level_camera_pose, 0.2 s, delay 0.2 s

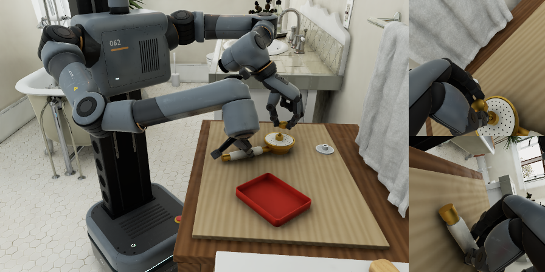R 112 456 775, 46 84 29, -38 -12 92, 14, tips 16 25 123, 24 56 125, 6 54 125, -14 43 56. L 213 389 802, 1 100 -1, -95 1 30, 16, tips 17 -31 123, 25 -65 124, 6 -63 124, -13 -42 57. Camera 490, 0 47 88, 100 1 0
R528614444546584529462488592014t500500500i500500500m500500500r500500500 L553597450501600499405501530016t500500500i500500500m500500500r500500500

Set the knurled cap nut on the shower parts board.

R528614444546584529462488592000t511556468i497464476m500471477 L559596445500600499416501555001t502483494i499509497m500510497r500501501
